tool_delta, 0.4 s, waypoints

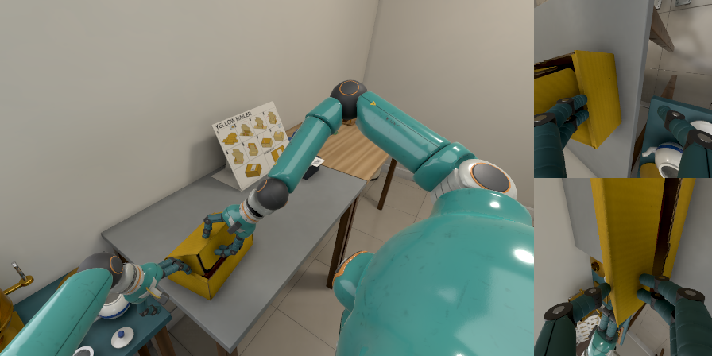R -134 535 518, -65 75 11, 69 64 -33, 36, tips 0 -25 144, 12 30 146, -12 26 146. L -237 616 430, 26 85 46, -51 52 -68, 96, tips 0 57 146, 12 -56 146, -12 -56 146. Base. Camera 679, 1 54 84, 100 -2 0

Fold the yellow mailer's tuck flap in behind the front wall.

R500501504505499500505t500495500i500498501m500502500 L505510510495502501485t500500500i500528500m500502501 B500500500
